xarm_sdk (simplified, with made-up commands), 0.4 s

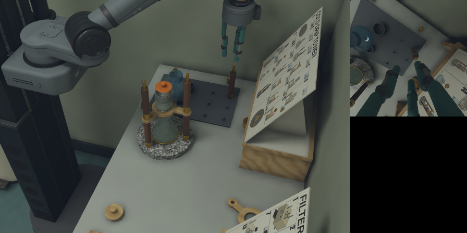R 570 311 993, -1 -1 -100, 24 97 -1, 38. Camera 726 -842 1852, -21 67 -72, 95 30 0
arm.set_servo_cartesian([570.4, 311.5, 992.8, -179.4, -0.5, 166.2])
arm.set_gripper_position(251)

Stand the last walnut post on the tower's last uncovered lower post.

arm.set_servo_cartesian([578.9, 333.3, 950.6, -180.1, 0.1, 166.2])
